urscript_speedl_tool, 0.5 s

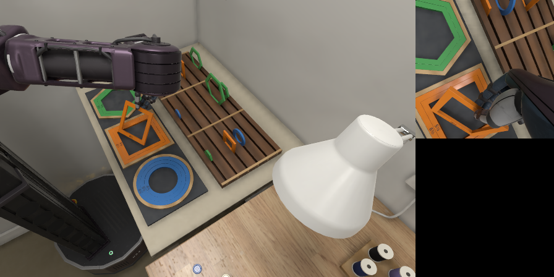R -226 592 551, -38 74 -55, 43 67 60, 2, tips 12 32 105, 20 46 106, 5 47 105, -8 35 47, -18 35 43. Base. Camera 1567, -1 82 58, 100 1 0

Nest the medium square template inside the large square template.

speedl(in_tool([-0.016, 0.001, 0.029, 0.00, 0.27, 0.30]), a=5)
rq_move(255)
set_thumb([0.000, 0.000, 0.000])
set_index([0.000, 0.000, 0.000])
set_middle([0.000, 0.000, 0.000])
set_ring([0.000, 0.000, 0.000])
set_little([0.000, 0.000, 0.000])
set_base([0.000, 0.000, 0.000])
